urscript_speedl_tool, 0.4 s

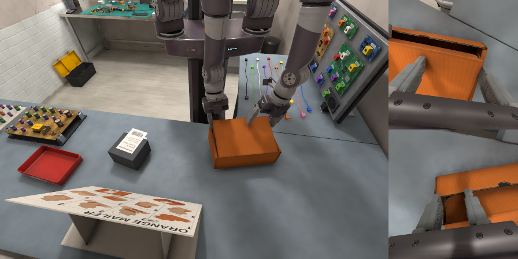R 86 562 530, 11 97 -20, 98 -8 16, 40. L 260 533 509, -21 98 6, 98 20 7, 94. Base. Camera 659, -1 75 66, 100 2 0

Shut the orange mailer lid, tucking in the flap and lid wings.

speedl(in_tool([0.005, -0.073, -0.062, 0.06, 0.05, -0.46]), a=5) # right
rq_move(147) # right
speedl(in_tool([0.010, 0.005, 0.056, -0.54, 0.14, -0.25]), a=5) # left
rq_move(1) # left
set_base([0.000, 0.000, 0.000])
